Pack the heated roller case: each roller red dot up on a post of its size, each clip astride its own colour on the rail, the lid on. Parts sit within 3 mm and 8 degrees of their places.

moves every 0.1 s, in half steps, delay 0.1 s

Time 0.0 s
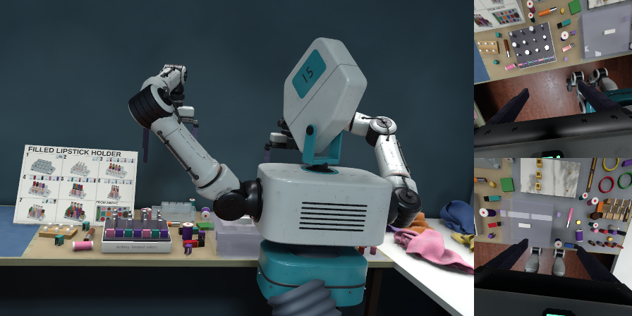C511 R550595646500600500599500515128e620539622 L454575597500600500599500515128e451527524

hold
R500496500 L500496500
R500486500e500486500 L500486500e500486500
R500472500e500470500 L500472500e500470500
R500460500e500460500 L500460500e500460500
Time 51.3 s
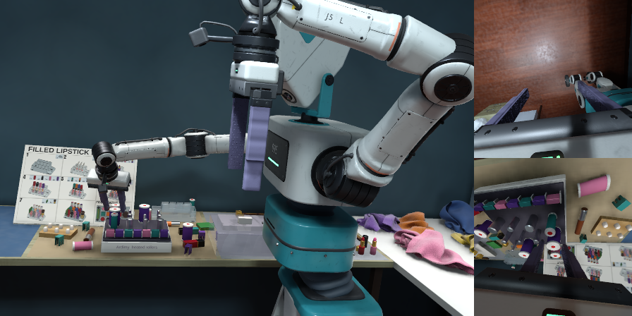C511 R406625633502582557400500503046e472564626 L505543425500600500483500598128e578494424

R546462571494496500500
R557488590494496500500e563482592
R561504594492494498500
R561508594492494498500
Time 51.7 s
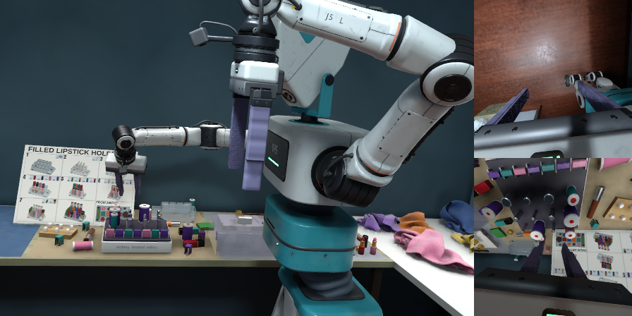C511 R416618649499584553400499499046e482558644 L505542426500600500483500599128e578494424

R561506596492494498500
R561506596492494500500
R561506594492494500500
R559508594492492500500
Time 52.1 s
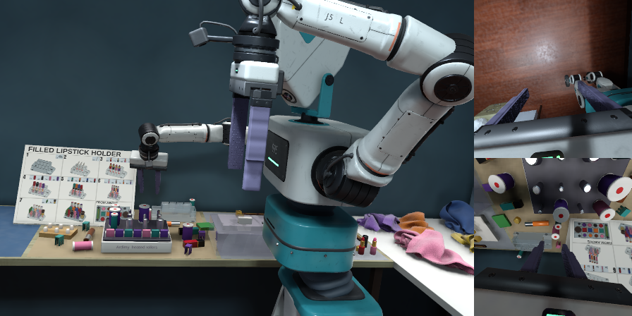C511 R430619671497588548400500494046e501556660 L505542425500600500483500598128e578494424

R561510594492492498500
R561512596492494498500
R559516596492494500500
R559520594492494500500
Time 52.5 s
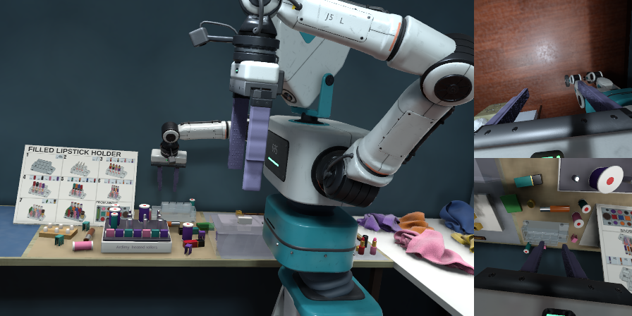C511 R443622692495590542401500488046e519552668 L505542425500600500483500598128e578494424

R561524592492494498500
R559526592492494498500
R557528590494494500500
R552528578496494500500
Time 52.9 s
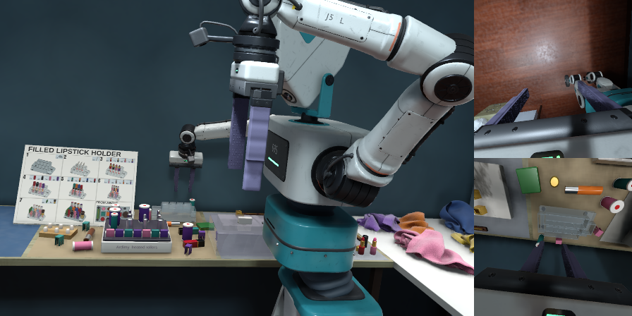C511 R456627713494593536401500484046e530548671 L505542425500600500483500599128e578494424

R540524563496494500500
R525520541
R513516520
R506510508500500500500
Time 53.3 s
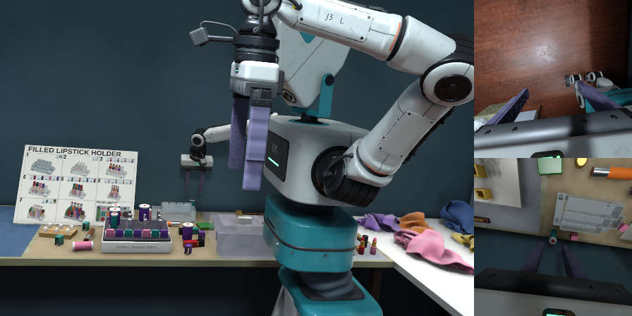C511 R464632725493594534402500480046e534547671 L505542426500600500483500599128e578494424

hold
hold
hold
hold
R496516500
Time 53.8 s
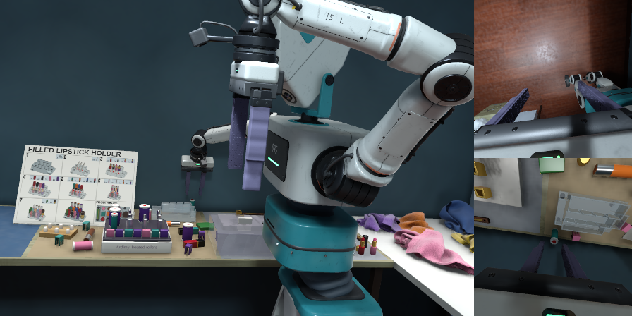C511 R464633725493594534402500480046e533547671 L505542425500600500483500599128e578494424

R494532500
R496542502
R498542500500498500460
R500530500500498500460
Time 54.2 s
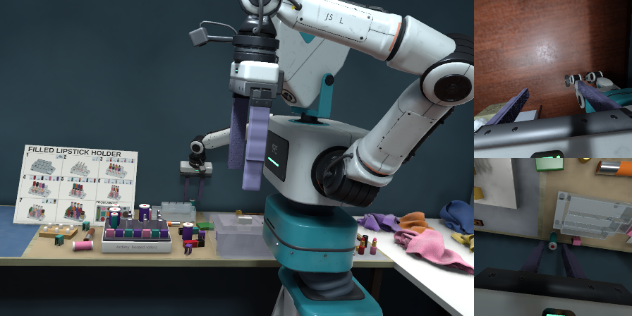C511 R463641726493594534402500480046e530549671 L505542425500600500483500598128e578494424

R500514500500500500460
R500504500
R500500500500500500475
hold
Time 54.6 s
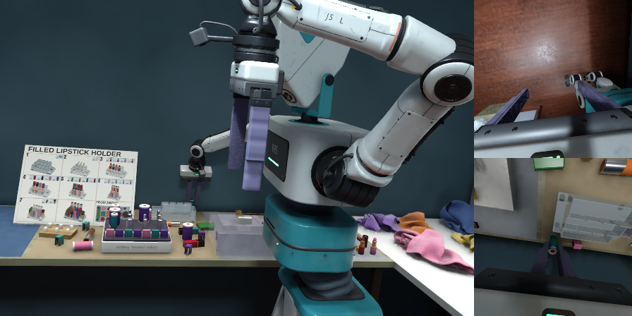C511 R464644725493594533402500480021e529550670 L505543425500600500483500598128e578494424

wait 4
R500476500
R498450496
R489432480
R475424461e520498505
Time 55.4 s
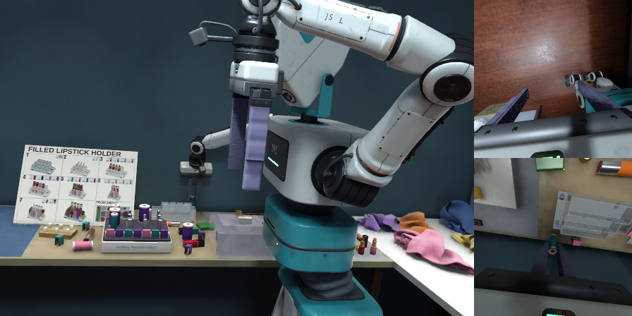C511 R463638725493594533402500480021e531548671 L505542426500600500483500599128e578494424

R460432439
R450442421
R445456408
R441464406
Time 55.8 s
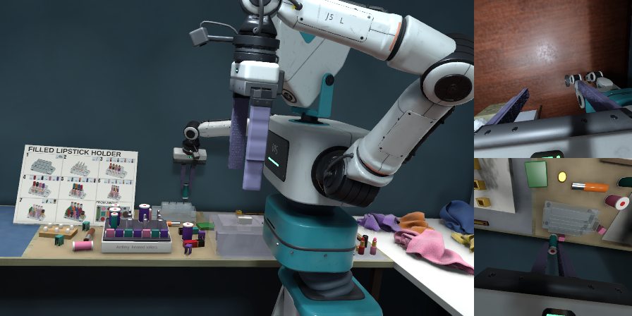C511 R455623712493594534402500480021e532548671 L506542425500600500483500598128e578494424

R439470404498498500500
R439472404
R439474404
R439478402
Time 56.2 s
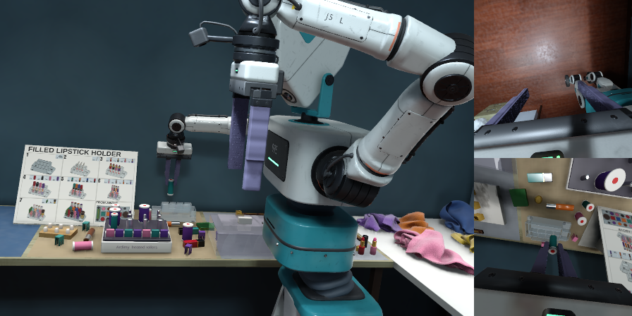C511 R442615691493594533402500479021e522550669 L505542425500600500483500599128e578494424

R439484402
R439488402500498500500
R439494402
R441500404e425504458
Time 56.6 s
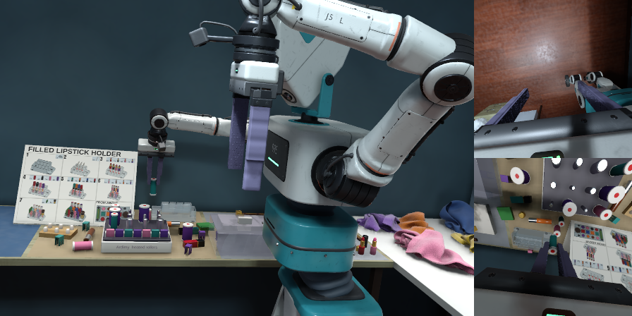C511 R429611669493594533402500478021e507553663 L505542425500600500483500599128e578494424

R448510416
R458518433
R473520455
R485514476
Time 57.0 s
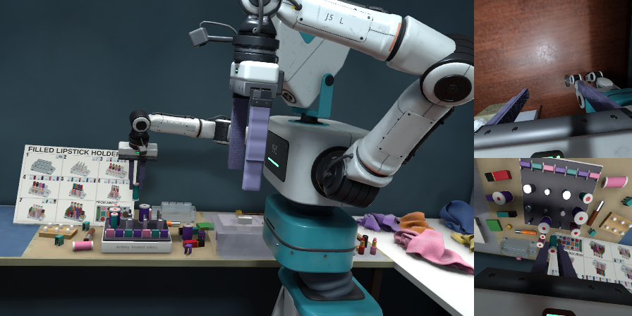C511 R417613650493594533402500478021e492555654 L505543425500600500483500599128e578494424

R492506490
hold
R500500500
hold
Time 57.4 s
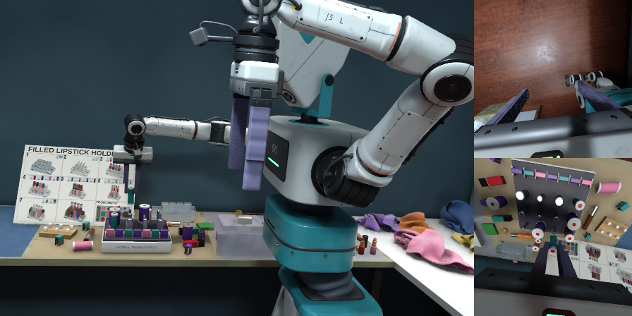C511 R415615647492594533402500478021e490556652 L505542425500600500483500598128e578494424

hold
R500516500502498500500
R498532500
R498542500
R500546500
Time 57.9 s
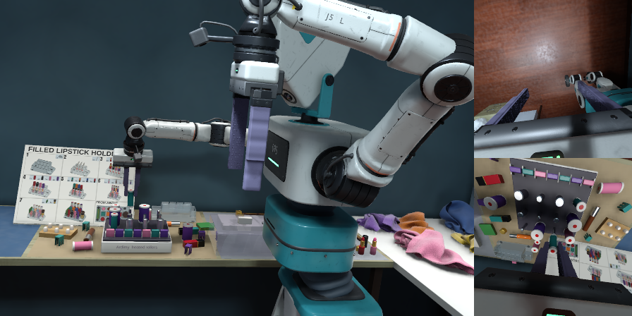C511 R415619647492594534403500477021e490557652 L505542425500600500483500598128e578494424

R502542500
R500538500
R500532500
R500524500500500500510
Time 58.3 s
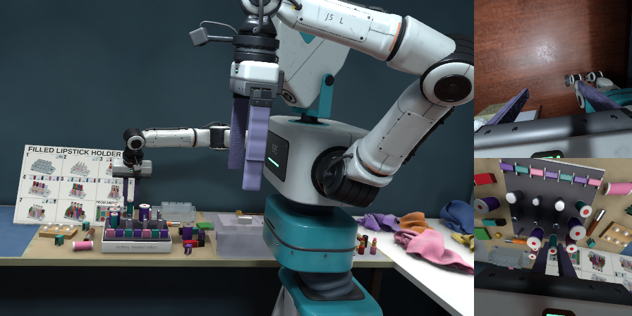C511 R415628647492594534403500477021e490560652 L505542425500600500483500599128e578494424

R500514500
R500508500
R500504500
hold
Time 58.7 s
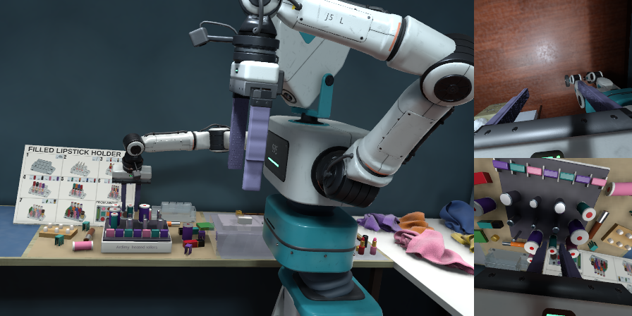C511 R415632647492594534403500477031e490561651 L505542425500600500483500599128e578494424

hold
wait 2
R500474498
R498450494498504500500
R491442480490518500500
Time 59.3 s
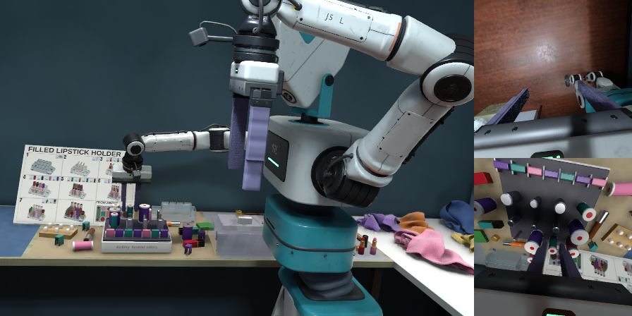C511 R415630647492594534403500477031e490561651 L505543426500600500483500599128e578494424

R483450462480534497500
R477472449474546497500
R474492441472552501522
R472500439470554505500
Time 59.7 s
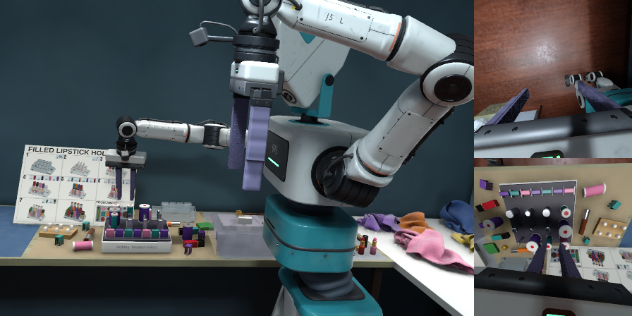C511 R412620639500598521400500501031e484559646 L505543425500600500483500598128e578494424

R470500439470554507500e483498477
R468500441472554509500
R464502441474554513500
R464518441475554517500
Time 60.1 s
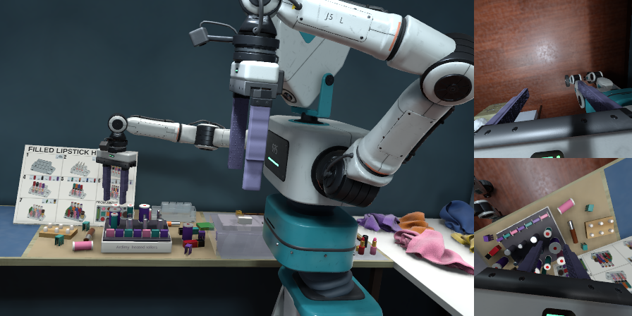C511 R405619626500600499409500542053e479559640 L505542425500600500483500599128e578494424

R462532445475554519500
R462552447477554521500
R462568447479552523500
R465570453483546524500
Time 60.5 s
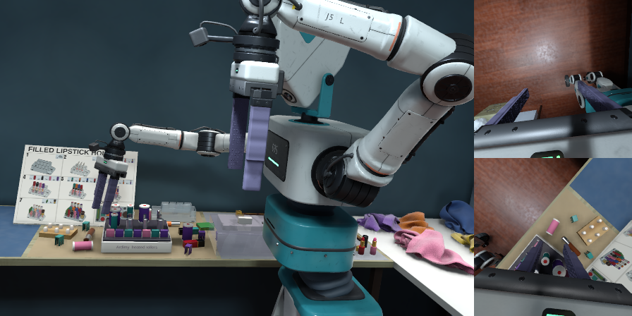C511 R397627613482597484434500575053e482565642 L506542425500600500483500599128e578494424

R469560463489538520500
R479542475494526514500
R488526486496516510500
R496512494498508506500
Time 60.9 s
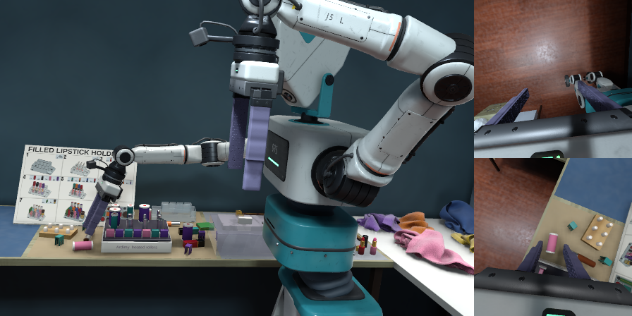C511 R390640604464592484459500591053e485573642 L505542425500600500483500598128e578494424

hold
R500500500
hold
hold
R500516502
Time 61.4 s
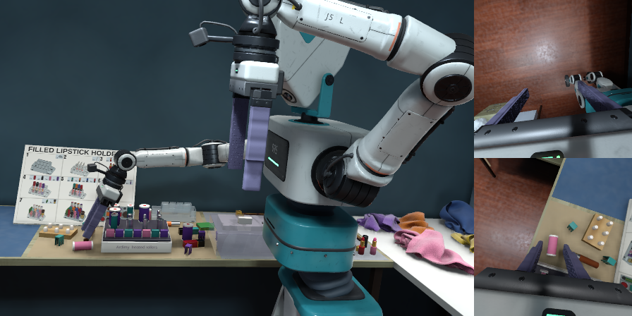C511 R389641604461591484462500593053e485574642 L505543425500600500483500599128e578494424

R500534502500502500500
R500546502
R500546500500500500460e500510494
R502532500500500500460
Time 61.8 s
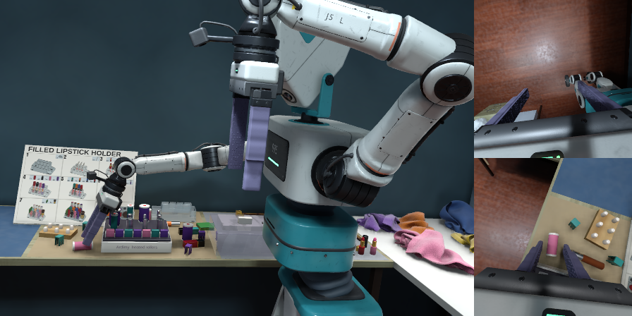C511 R389649604461591484463500593053e485577641 L505543425500600500483500598128e578494424

R500514500500500500460
hold
R500502500500500500466
hold
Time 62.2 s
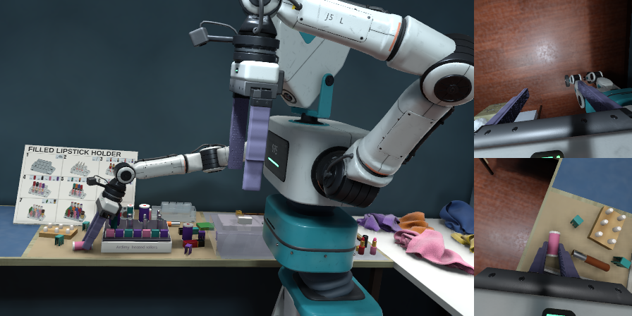C511 R389652604461591484463500593026e485578640 L505543425500600500483500599128e578494424

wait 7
R500502502
hold
hold
hold
R502474500
R504446502502496498500
R510424506504480490500
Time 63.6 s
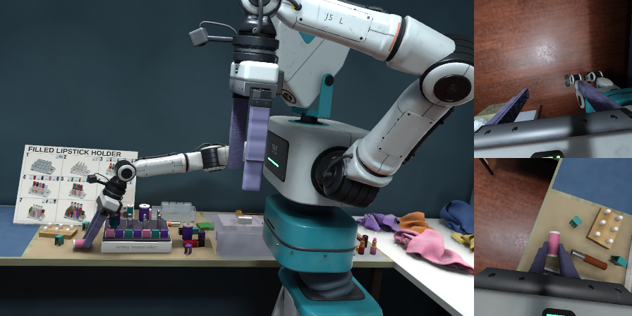C511 R390648604461591484463500593026e485577641 L505543425500600500483500599128e578494424

R520418511509464480500
R528430517515452476500
R531446521519446475500
R531452523523444475500
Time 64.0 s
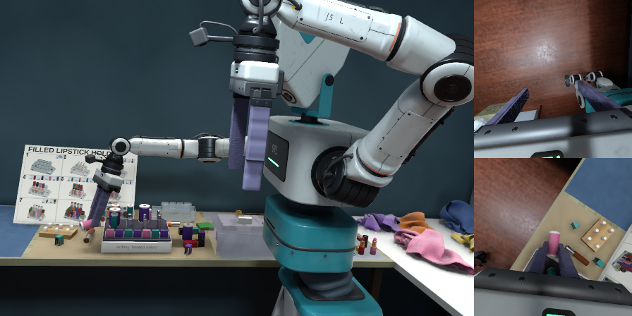C511 R395633607479596484437500578026e482569640 L505542425500600500483500599128e578494424

R531450525525444479500
R529454527527444481500
R527458529529444483500
R525462529532444487500
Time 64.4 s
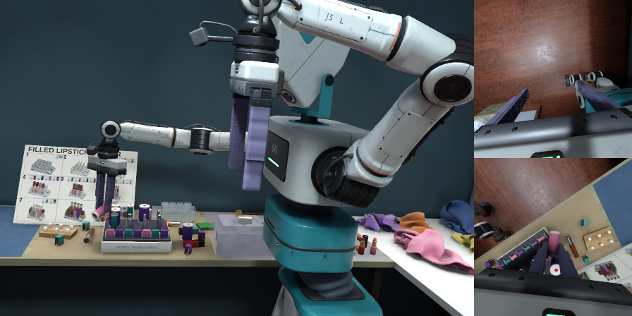C511 R401622613499600498410500544026e475562634 L506542425500600500483500599128e578494424

R525464531532446491500e500472504
R523464531532446495500
R521466531532444497500
R517476529532446501500
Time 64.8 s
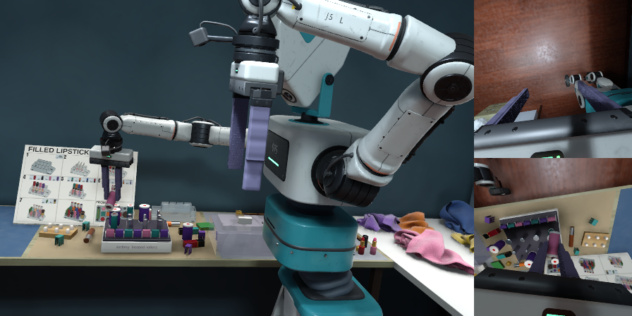C511 R407614620499597523400499502026e475556634 L505542425500600500483500599128e578494424

R515484528532446503500
R515492526530446507500
R513498526530446511500
R511504526528446513500
